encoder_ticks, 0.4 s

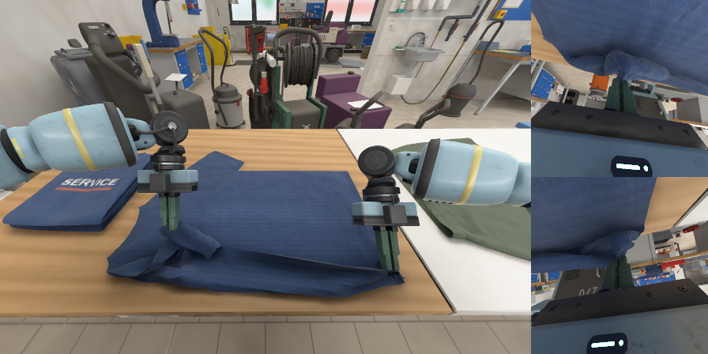R joints 125 45 -107 97 134 -109 54, 368 -252 64, -81 1 -58, -1 -100 -1, 4. L joints 130 36 -105 88 -51 107 -128, 442 212 91, -64 0 -77, 0 -100 1, 4. Torso joints 346. Base. Head 0 42. Camera 218 0 434, 74 0 -67, 0 -100 0
3468,2563,828,3156,3567,806,2659,4,3530,2463,855,3049,1464,3260,590,4,346,0,0,2048,2047,2526

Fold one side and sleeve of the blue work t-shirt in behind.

3453,2544,827,3116,3561,796,2640,2,3486,2412,851,2932,1440,3282,527,3,347,0,0,2048,2047,2526
